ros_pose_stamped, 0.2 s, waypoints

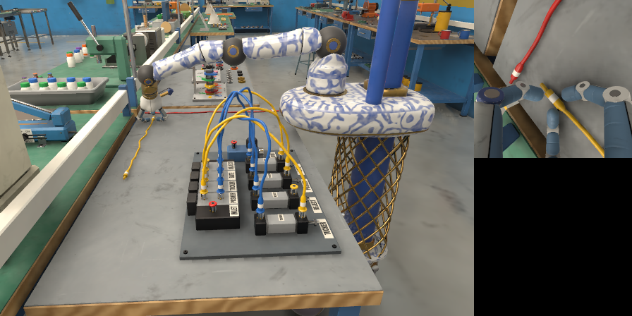R 736 -168 807, 10 -52 -85, -9 85 -52, 29, tips 0 -23 133, 20 10 132, -20 11 133. Base. Camera 454 1231 1309, -5 -89 -45, -100 6 -1
pose: {position: {x: 0.7362, y: -0.1677, z: 0.8074}, orientation: {x: -0.056, y: 0.960, z: -0.271, w: 0.034}}
gripper: {position: 0.0292}
thumb: {thumb_x: 0.0000, thumb_y: -0.0229, thumb_z: 0.1329}
index: {index_x: 0.0197, index_y: 0.0102, index_z: 0.1317}
middle: {middle_x: -0.0196, middle_y: 0.0112, middle_z: 0.1326}
base: {forward: 0.0000, left: 0.0000, turn_left: 0.000}

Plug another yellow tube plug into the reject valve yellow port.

pose: {position: {x: 0.7364, y: -0.1677, z: 0.8015}, orientation: {x: -0.056, y: 0.960, z: -0.272, w: 0.036}}
gripper: {position: 0.0297}
thumb: {thumb_x: 0.0000, thumb_y: -0.0231, thumb_z: 0.1329}
index: {index_x: 0.0200, index_y: 0.0112, index_z: 0.1322}
middle: {middle_x: -0.0202, middle_y: 0.0109, middle_z: 0.1326}
base: {forward: 0.0000, left: 0.0001, turn_left: 0.000}
